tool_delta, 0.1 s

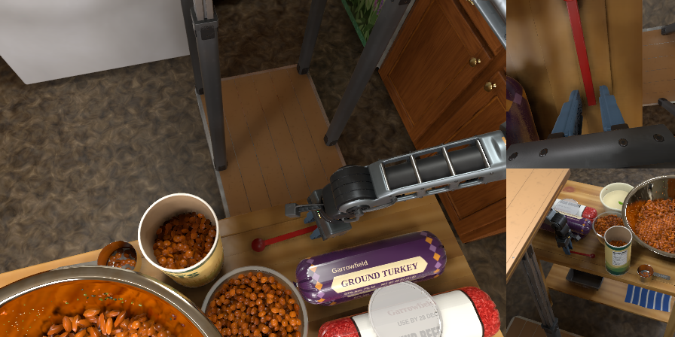R 168 820 215, -12 99 -4, -30 0 95, 28. Camera 838, 3 92 40, 100 -3 0

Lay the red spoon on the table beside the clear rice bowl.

R503500480500500500528
